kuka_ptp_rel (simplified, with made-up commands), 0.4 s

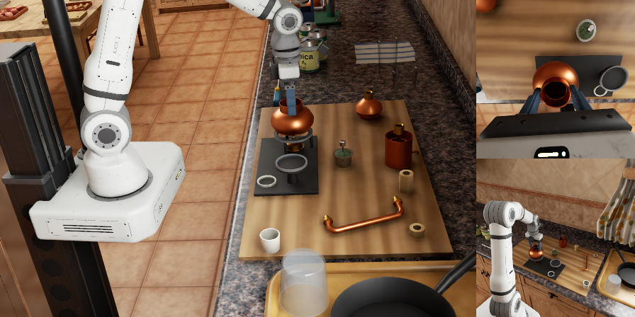R joints -25 15 113 0 52 15, 471 193 145, 0 0 -100, 17 -98 0, 57. Torso joints 520. Camera 683 -1153 784, -23 84 -50, 97 20 -11

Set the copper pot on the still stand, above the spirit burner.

PTP_REL {A1 -0.02, A2 0.68, A3 0.70, A4 0.01, A5 -1.39, A6 0.01}
GRIP(47.6)
